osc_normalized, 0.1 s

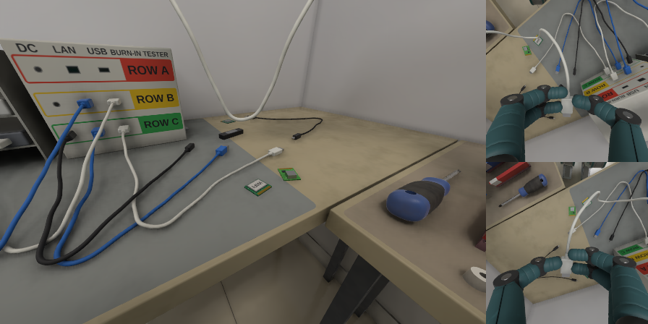R 460 -95 242, 7 2 -100, -12 99 1, 9, tips 0 -15 129, 12 9 129, -12 13 131. L 463 88 242, 8 -3 -100, 12 99 -2, 8, tips 0 15 129, 12 -7 130, -12 -13 130. Base. Head 0 29. Camera 187 0 143, 88 0 -48, 0 -100 0

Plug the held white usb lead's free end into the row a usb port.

[0.000, 0.000, 0.000, 0.000, 0.000, 0.000, 1.00, 0.000, 0.000, 0.000, 0.000, 0.000, 0.000, 0.000, 0.000, 0.000, 0.000, 0.000, 0.000, 0.000, 0.000, 0.000, 1.00, 0.000, 0.000, 0.000, 0.000, 0.000, 0.000, 0.000, 0.000, 0.000, 0.000, 0.000, 0.000, 0.000, 0.000]
